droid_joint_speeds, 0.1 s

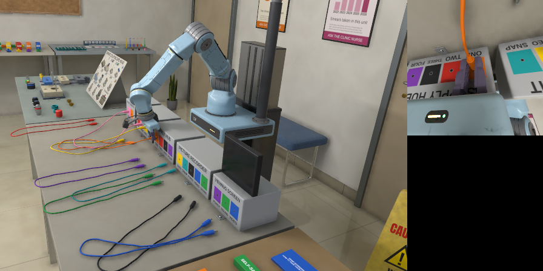R joints -41 51 -35 104 22 63 147, 501 152 58, -26 0 -97, 0 -100 0, 11. Torso joints 557. Base. Camera 1022 1462 630, -48 -80 -37, -87 49 7

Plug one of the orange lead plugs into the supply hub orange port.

[0.00, 0.00, 0.00, 0.01, 0.00, 0.00, 0.00, 0.67, 0.000, 0.000, 0.000, 0.00]
